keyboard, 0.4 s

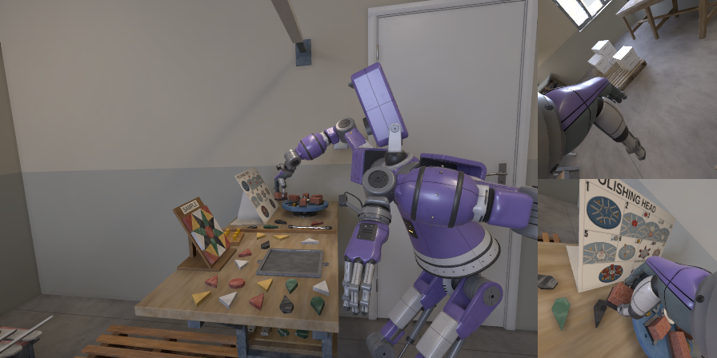R 47 326 1628, 0 100 0, -49 0 87, 27, tips 15 24 124, 24 67 125, 7 67 125, -10 43 56. L 165 322 590, 0 100 0, 53 0 85, 96, tips 15 12 123, 21 -106 124, 4 -106 125, -13 -107 122. Base. Camera 480, -1 15 99, 100 5 0

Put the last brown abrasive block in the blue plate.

R> d1 f10 w93 e9 x15
